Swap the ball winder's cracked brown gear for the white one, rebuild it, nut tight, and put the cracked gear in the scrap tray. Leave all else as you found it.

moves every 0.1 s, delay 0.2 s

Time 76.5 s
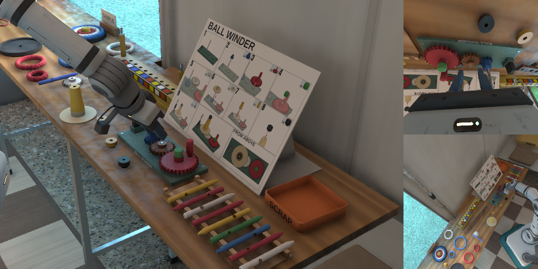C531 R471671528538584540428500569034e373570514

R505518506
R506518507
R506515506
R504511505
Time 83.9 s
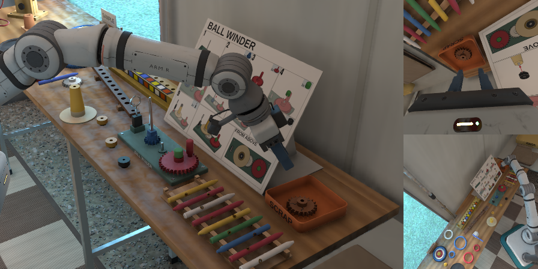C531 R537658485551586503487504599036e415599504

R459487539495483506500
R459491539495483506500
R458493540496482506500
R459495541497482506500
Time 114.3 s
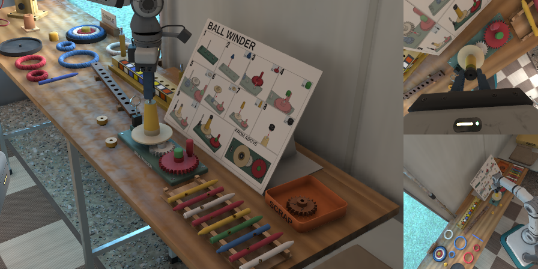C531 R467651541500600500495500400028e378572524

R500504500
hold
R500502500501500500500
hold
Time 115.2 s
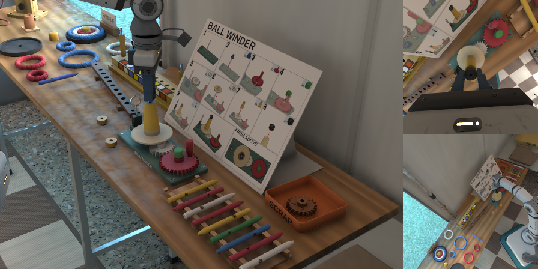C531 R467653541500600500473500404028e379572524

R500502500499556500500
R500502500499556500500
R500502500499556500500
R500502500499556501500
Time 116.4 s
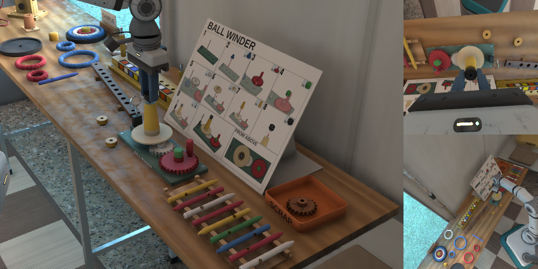C531 R467653541501600500460500592028e378572524

R499502500500556501500
R499502500500556501500
R500502500500556501500
R500502500499556501500
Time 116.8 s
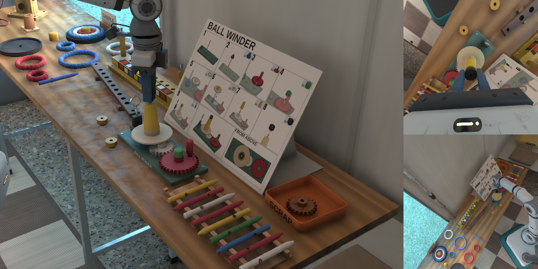C531 R467653541501600500541499591028e378572524

R500502501499555501500
R500502501500555501500
R500502501500556501500
R500502501499556502500
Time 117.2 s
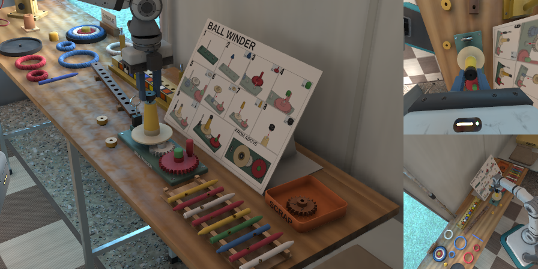C531 R467653541501600500595499532028e378572524

R500502500500556502500
R500502500500556501500
R500502500499556502500
R500502500500552502500
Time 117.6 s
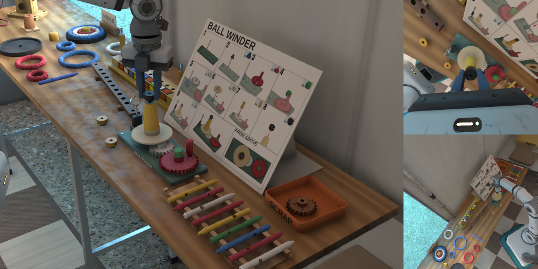C531 R467653541501600500588499452028e378572524

R500502500500532501500
R500502500500512501500
hold
hold
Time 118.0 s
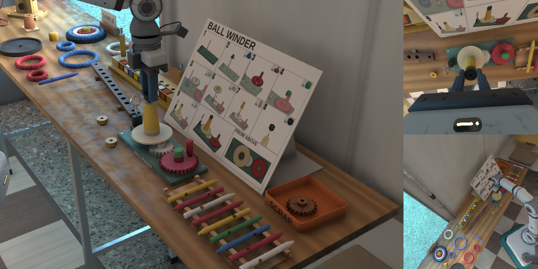C531 R467653541501600500546499411028e378572524

R500502500500500501511
hold
hold
hold
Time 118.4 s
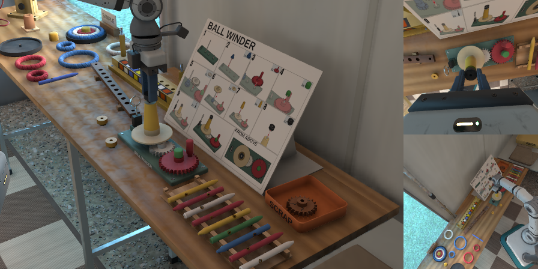C531 R467653541501600500545499411034e378572524

R500500500501496500500
R500500500501477500500
R500500500500456500500
R500500500500446500500
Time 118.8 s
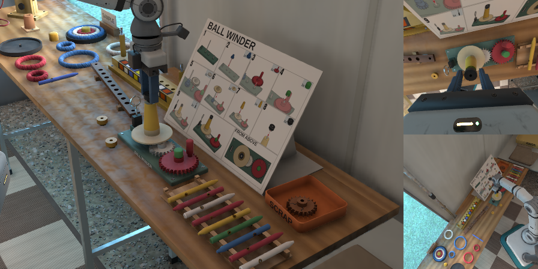C531 R467653541500600501550500414039e379572524

R500501500501445500500
R499501500501444500500
R499501500501444500500
R500501500501444500500
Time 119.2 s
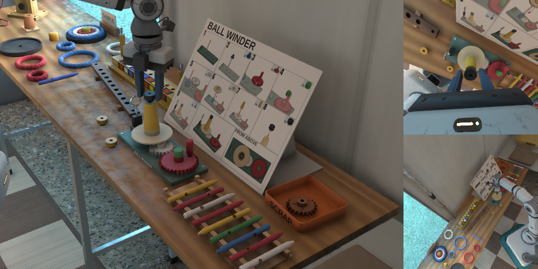C531 R467653541500600500597500474039e379572524

R500501500501445500500
R500501500501445500500
R500501500501444500500
R500501500501444500500
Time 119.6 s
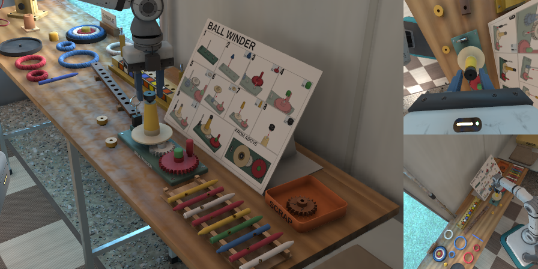C531 R467653541500600500585500553039e379572524

R500501500501444499500
R500501500501445499500
R500501500501445500500
R500501500500444500500
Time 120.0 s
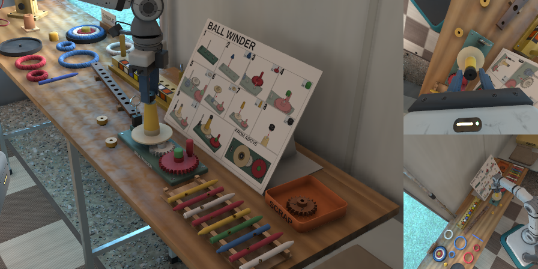C531 R467653541500600500518499598039e378572524

R500501500500444500500
R499501500501444500500
R500501500501445500500
R500501500501445499500
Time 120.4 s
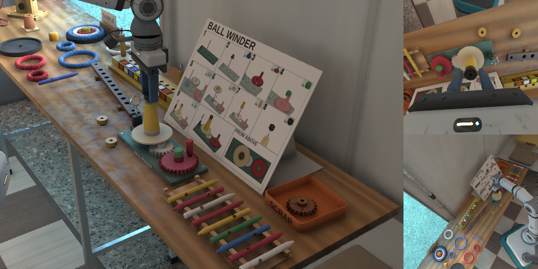C531 R467653541500600500440500580039e379572524

R500501500501444499500
R500501500501444500500
R500501500500444500500
R500501500500444500500
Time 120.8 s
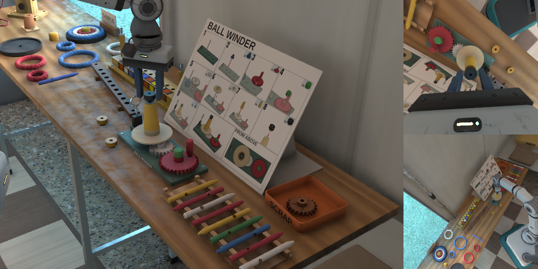C531 R467653541500600500401500511039e379572524

R499501500501445500500
R500501500501445500500
R500501500501444499500
R500501500501444499500
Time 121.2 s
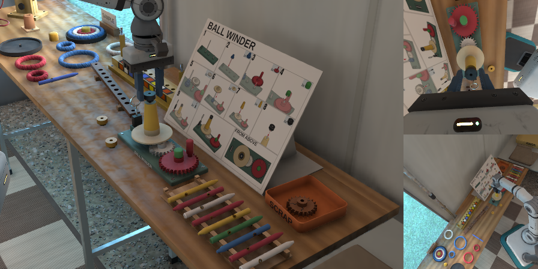C531 R467653541500600500424500435039e379572525

R500501500501448500500
R500501500501467500500
R500501500500488500500
hold
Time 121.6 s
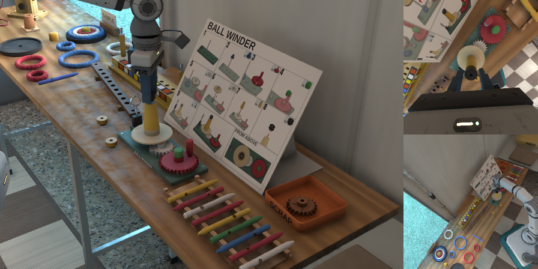C531 R467653541500600500491500400039e379572524

R500501500500500500486
hold
hold
hold
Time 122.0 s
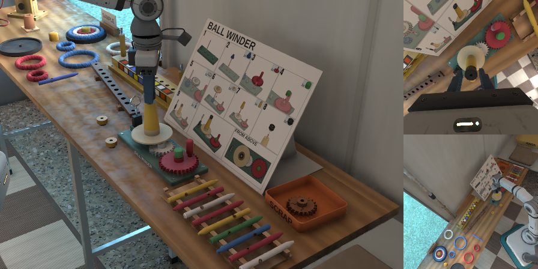C531 R467653541500600500496500400032e379572524

R500501500500504500493
R500501500500523500500
R500501500499544500500
R500501501499554500500
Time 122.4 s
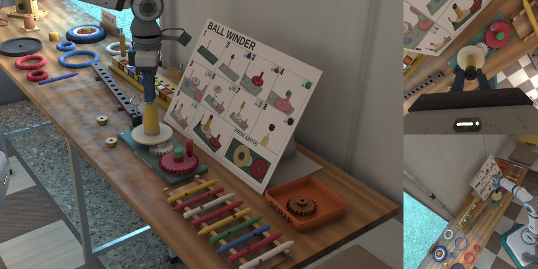C531 R467653541500600500489500401029e379572524

R500501501499555500500
R500501501499555501500
R500501501499556501500
R500501501499556501500
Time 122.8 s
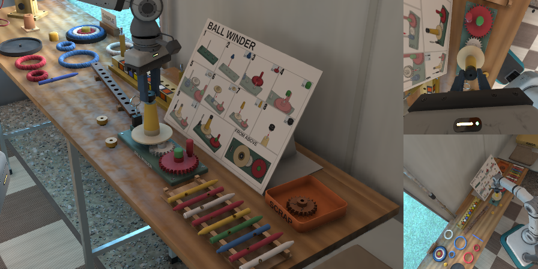C531 R467653541501600501423501437029e378572524

R500501501499556501500
R500501501499556502500
R500501501499555502500
R500501501499555502500
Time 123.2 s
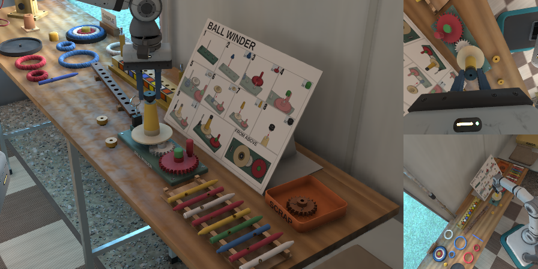C531 R467653541502600501401501514029e378572524

R500501501499556502500
R500501501500556502500
R500501501500556501500
R500501501500556501500
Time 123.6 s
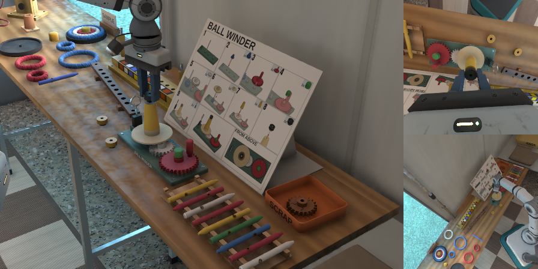C531 R467653541501600500443501582029e378572524

R500501501500555501500
R500501501500555501500
R500501500500556501500
R500501500500556501500
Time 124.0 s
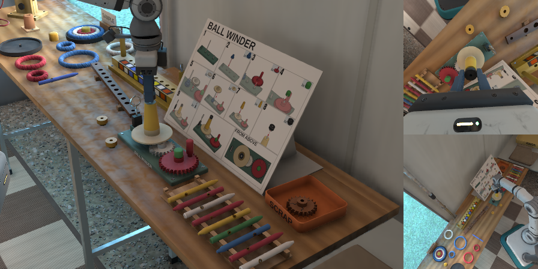C531 R467653541501600500521500598029e378572524

R500501500500556501500
R500501500500556501500
R500501500500555501500
R500501500500555501500
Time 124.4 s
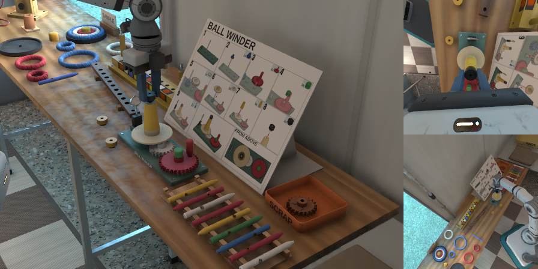C531 R467653541501600500586499550029e378572524

R500501500500556502500
R500501500500556502500
R500501500500556501500
R500501500500556501500
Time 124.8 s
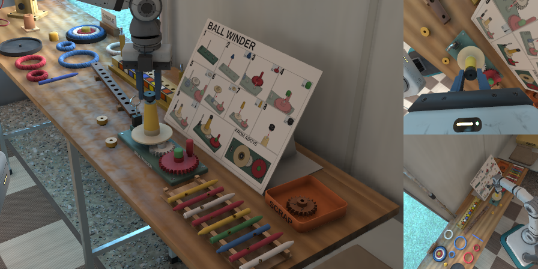C531 R467653541501600500596499471029e378572524

R500501500500552502500
R500501500500532502500
R500501500500512501500
hold
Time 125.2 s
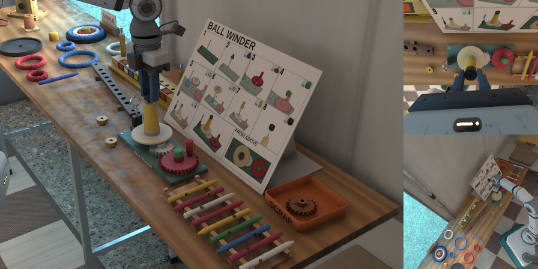C531 R467653541501600500549499413029e378572524

hold
R500501500501500501510
hold
hold
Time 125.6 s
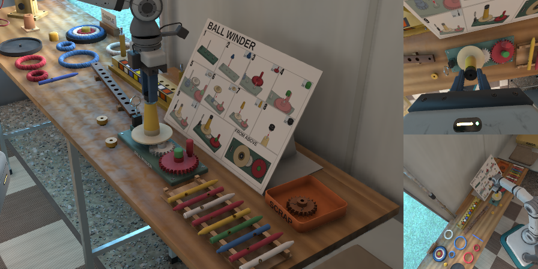C531 R467653541501600500545499411029e378572524

hold
R499501500500496500500
R500501500500477500500
R500501500500456500500
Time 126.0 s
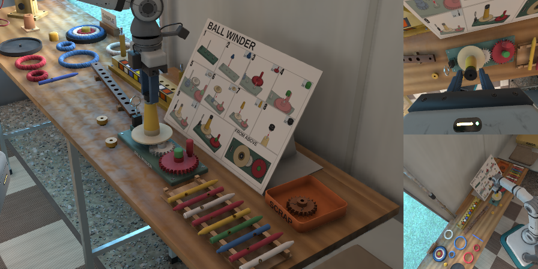C531 R467653541500600501546500411039e379572524

R500501500501446500500
R499501500501445500500
R500501500501445500500
R500501500501444500500
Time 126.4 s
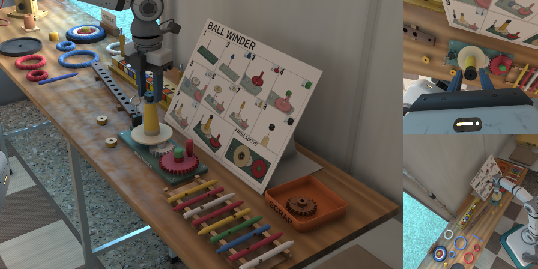C531 R467653541500600500589500455039e379572524

R500501500501444500500
R500501500501445499500
R500501500501445499500
R500501500501444500500
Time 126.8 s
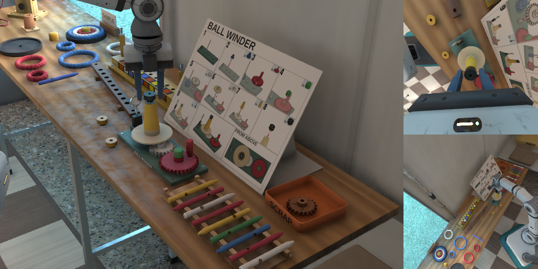C531 R467653541500600500594500535039e379572524

R500501500500444500500
R500501500500444500500
R499501500501444500500
R500501500501445500500
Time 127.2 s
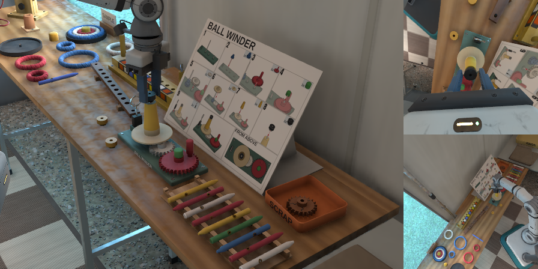C531 R467653541500600500538500592039e379572525

R500501500501445500500
R500501500501444500500
R500501500501444500500
R500501500501445499500
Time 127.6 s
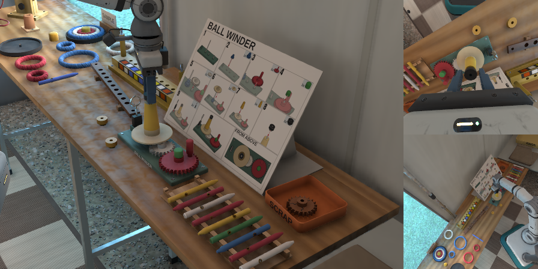C531 R467653541500600500458500591039e379572524

R500501500501445499500
R499501500500444500500
R500501500500444500500
R500501500501444500500
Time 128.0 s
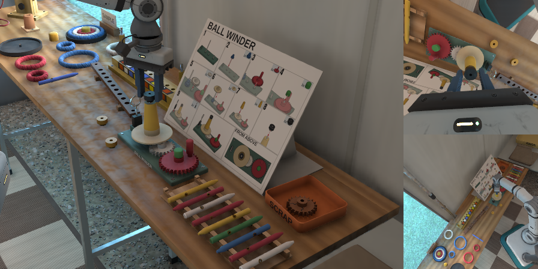C531 R467653541500600500405500531039e379572524

R500501500501444500500
R500501500501445499500
R500501500501445499500
R499500499501444500500
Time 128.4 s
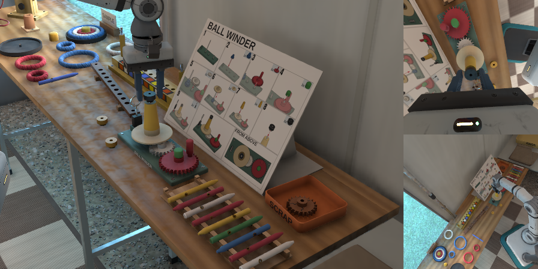C531 R467653541500600500413500451039e379572525

R500501500501444500500
R500501500501448500500
R500501500500467500500
hold
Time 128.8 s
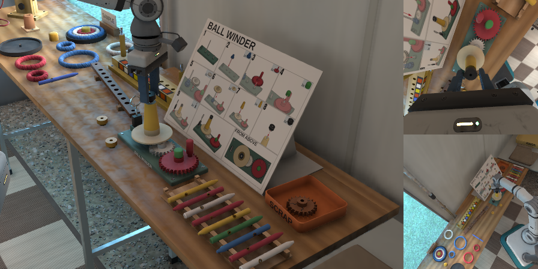C531 R467653541500600500476500403039e379572524

hold
R500501500500500500485
hold
hold
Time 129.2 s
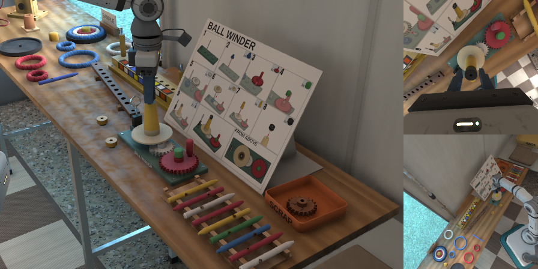C531 R467653541500600500495500400039e379572525

hold
hold
hold
R500501501501504500494
R500501500500523500500
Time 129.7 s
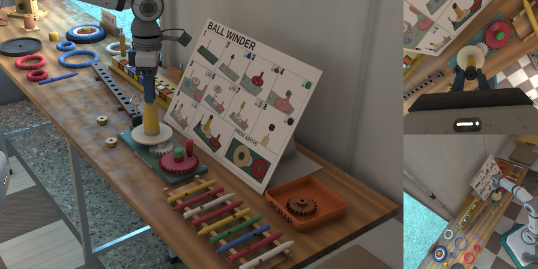C531 R467653541500600500495500400028e379572525

R500501501500544500500
R500501501500554500500
R500501501499555500500
R500501501499555500500
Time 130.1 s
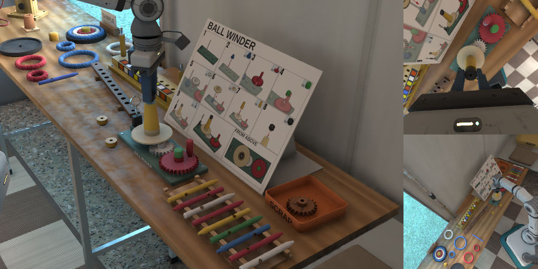C531 R467653541500600501454500411028e379572524

R500501501499556500500
R500501501499556501500
R500501501499556501500
R500501501499556501500
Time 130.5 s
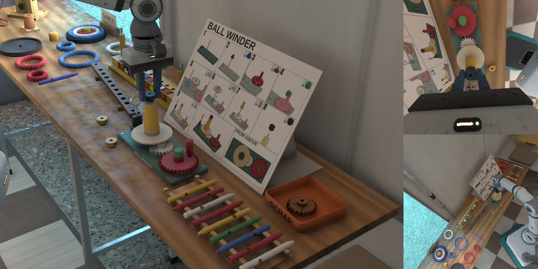C531 R467653541501600501404501473028e378572524

R500501501499556501500
R500501501499556501500
R500501501499556501500
R500501501499556501500
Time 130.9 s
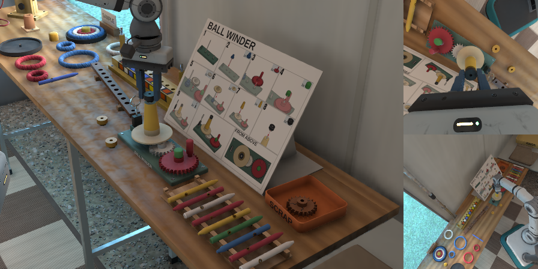C531 R467653541501600500415501552028e378572524

R500501501500555501500
R500501501500555501500
R500501501499556501500
R500501500499556501500
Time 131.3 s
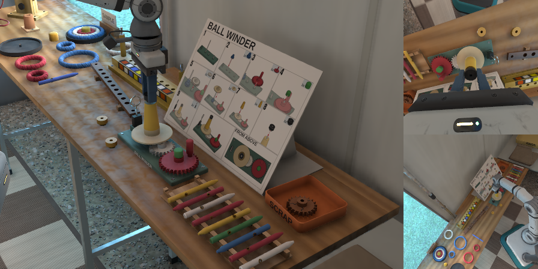C531 R467653541501600500480500598028e378572524

R500501500499556501500
R500501500499556501500
R500501500499556501500
R500501500499556501500
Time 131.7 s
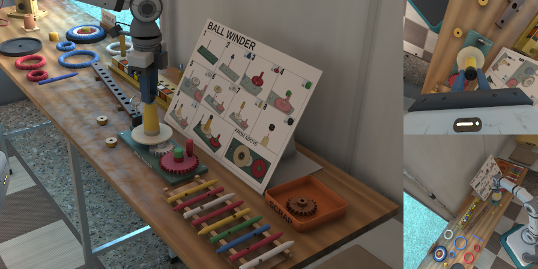C531 R467653541501600501559499581028e378572524

R500501500499556502500
R500501500499555502500
R500501500499555502500
R500501500499556502500
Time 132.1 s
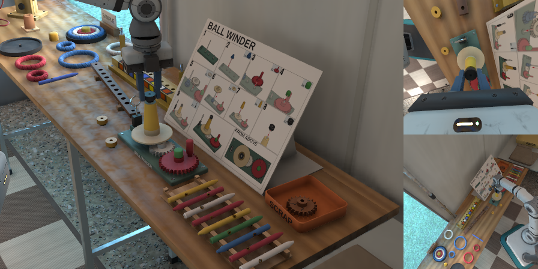C531 R467653541501600501599499512028e378572524

R500501500499556501500
R500501500500556501500
R500501500500552501500
R500501500500533501500
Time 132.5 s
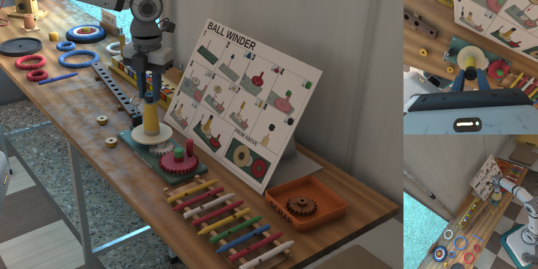C531 R467653541501600500576499436028e378572524

hold
hold
hold
R500501500500500501511
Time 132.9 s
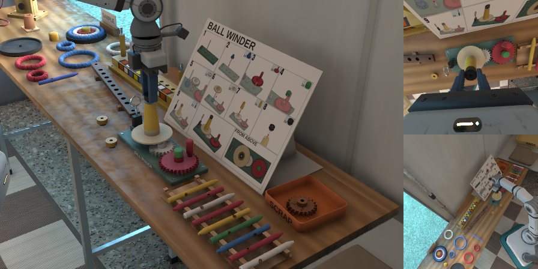C531 R467653541501600500546500411028e379572524

hold
hold
hold
hold
hold
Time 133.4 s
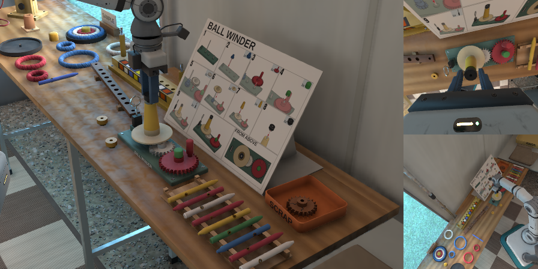C531 R467653541500600500546500411039e379572525

R499501500500488500500
R499501500501466499500
R500501500501450499500
R500501500501445500500
R500501500501444500500
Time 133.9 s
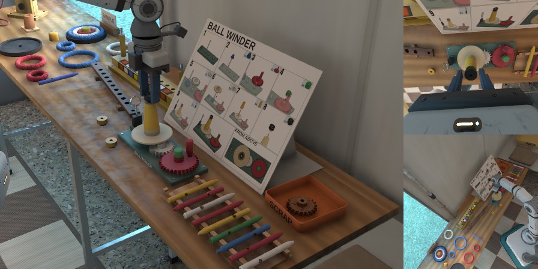C531 R467653541501600500572500430039e378572524

R500501500501444500500
R500501500500445500500
R500501500500445500500
R500501500501444500500
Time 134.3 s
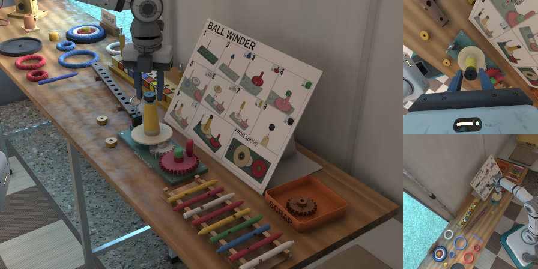C531 R467653541500600500600500505039e379572524

R500501500501444500500
R500501500501445500500
R500501500501445500500
R500500500501444500500
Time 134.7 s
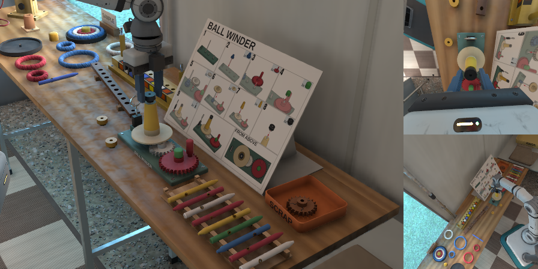C531 R467653541500600500564500577039e379572525

R500501500501444500500
R499501500501444500500
R499501500501444499500
R500501500501445499500
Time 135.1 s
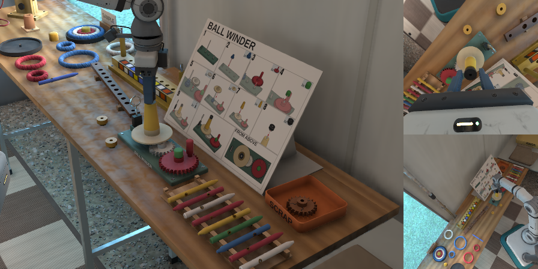C531 R467653541500600500488500599039e379572524

R500501500500445500500
R500501500500444500500
R500501500501444500500
R500501500501445500500
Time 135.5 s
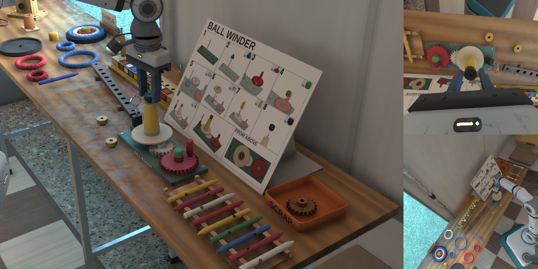C531 R467653541500600500419500559039e379572525

R500501500501445500500
R500501500501444499500
R500501500501444499500
R500501500501444500500
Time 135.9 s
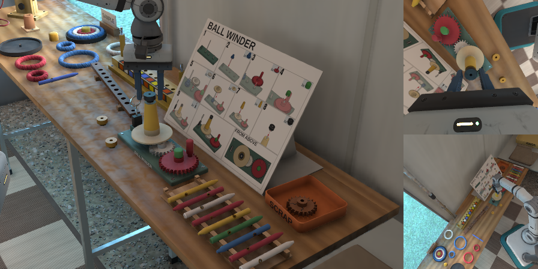C531 R467653541500600500402500481039e379572524

R500501500501444500500
R500501499501445499500
R499501500501445499500
R499501500500457500500
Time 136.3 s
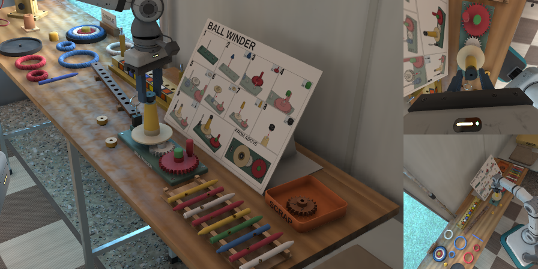C531 R467653541500600501448500415039e379572524

R500501500500478500500
hold
hold
R500501500500500500485
